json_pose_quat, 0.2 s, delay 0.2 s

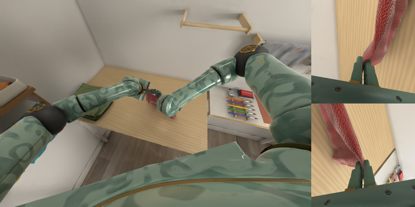R 417 -218 969, 47 -46 -75, 53 -54 66, 5. L 552 -84 966, 46 -45 -77, -54 54 -64, 5. Base. Head -14 54. Camera 108 -18 1458, 56 -14 -81, -25 -97 0
{"right": {"position": [0.417, -0.218, 0.969], "rotation": [0.321, 0.865, 0.358, 0.140], "gripper": 0.005}, "left": {"position": [0.552, -0.084, 0.966], "rotation": [0.137, -0.359, 0.868, -0.314], "gripper": 0.005}, "base": [0.000, 0.000, 0.000], "head": [-0.251, 0.950]}

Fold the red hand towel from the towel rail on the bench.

{"right": {"position": [0.396, -0.197, 0.939], "rotation": [0.315, 0.868, 0.359, 0.139], "gripper": 0.004}, "left": {"position": [0.533, -0.063, 0.936], "rotation": [0.137, -0.360, 0.868, -0.314]}, "head": [-0.249, 0.948]}
